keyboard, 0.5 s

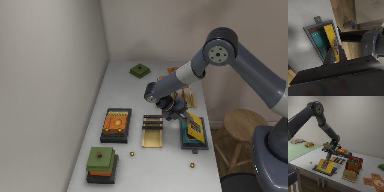R 164 786 717, 69 72 -5, 72 -69 -5, 18. Base. Camera 869, -3 66 75, 100 5 0

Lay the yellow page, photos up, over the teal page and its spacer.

> a13 f29 w1
